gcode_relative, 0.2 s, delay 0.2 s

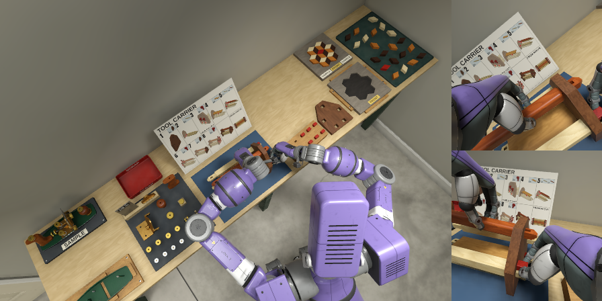R 540 -57 106, -5 48 -88, 99 17 4, 0, tips 15 36 124, 16 58 125, 7 45 63, -10 44 56. L 562 67 156, -4 -1 -100, -99 -16 4, 18, tips 17 -34 125, 22 -67 125, 3 -67 124, -10 -40 66. Base. Camera 185 222 1349, 36 -7 -93, -38 -92 -8

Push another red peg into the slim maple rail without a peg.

T1 G91 G1 X0.5 Y0.2 Z-0.1 A0.0 B0.0 C0.0 S0.1
T1 M100 (thumb) -2.3 -14.2 8.0
T1 M100 (index) -3.3 14.7 9.9
T2 G91 G1 X0.0 Y0.0 Z0.0 A0.0 B0.0 C0.0 S3.0
